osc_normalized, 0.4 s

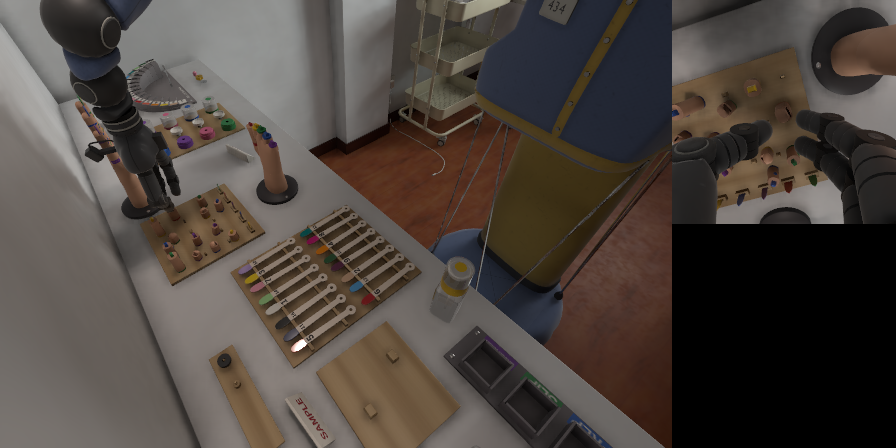R 898 -339 854, 0 -3 -100, -26 -97 3, 23, tips 0 -24 176, 15 21 178, -15 22 178. Base. Camera 853 331 1365, -32 -58 -75, -85 53 -5

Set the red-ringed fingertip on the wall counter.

[-0.003, 0.002, -0.047, 0.000, 0.000, 0.000, 0.70, 0.000, 0.000, 0.000, 0.000, 0.000, 0.000, 0.000, 0.000, 0.000, 0.000, 0.000, 0.000]
